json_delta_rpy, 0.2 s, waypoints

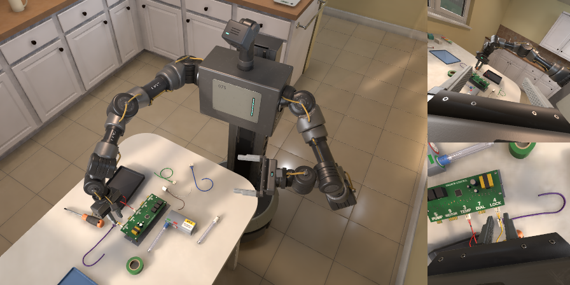R 711 -246 73, 7 24 -97, 99 -11 4, 22. L 491 166 350, 27 -96 -7, -93 -28 22, 110. Base. Camera 1087 362 1232, -59 -29 -76, -44 90 0

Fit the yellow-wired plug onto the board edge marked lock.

{"right": {"position": {"x": 0.8, "y": -9.1, "z": 28.7}, "rotation": {"roll": -2.6, "pitch": -4.9, "yaw": -1.1}}, "left": {"position": {"x": -0.5, "y": -0.5, "z": 0.3}}}
